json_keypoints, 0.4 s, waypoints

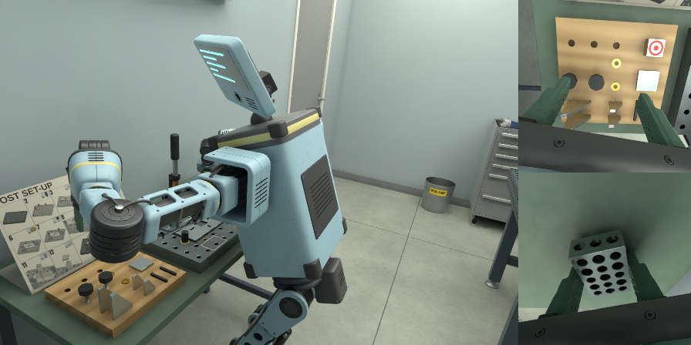R 588 -471 -6, 12 -31 -94, 93 37 0, 50. L 379 406 207, 14 -3 -99, -21 -98 0, 80. Base. Camera -402 1018 719, 40 -85 -35, -89 -45 6
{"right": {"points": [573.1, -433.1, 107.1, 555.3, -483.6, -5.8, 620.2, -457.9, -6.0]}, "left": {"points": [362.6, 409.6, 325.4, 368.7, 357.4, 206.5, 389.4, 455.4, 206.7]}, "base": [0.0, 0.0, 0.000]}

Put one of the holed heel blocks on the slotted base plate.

{"right": {"points": [537.4, -369.7, 128.7, 505.4, -409.0, 15.9, 565.2, -411.4, 15.6]}, "left": {"points": [362.2, 410.1, 325.3, 368.3, 357.9, 206.4, 389.0, 455.9, 206.6]}, "base": [-0.2, -0.2, 0.000]}
